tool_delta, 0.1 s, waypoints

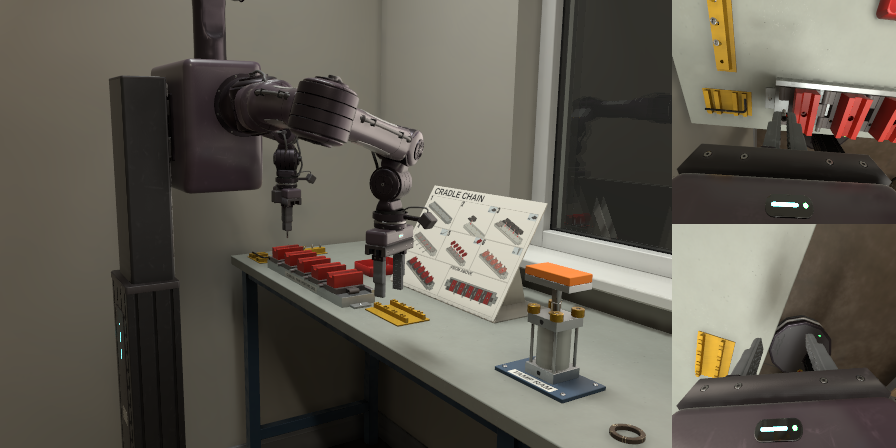R 106 341 1217, 0 100 0, -58 0 -82, 59. L -150 344 1911, -1 100 0, 49 1 -87, 8. Base. Camera 471, 0 17 98, 100 0 0

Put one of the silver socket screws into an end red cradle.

R500499500 L484537510499501500493 B500500500
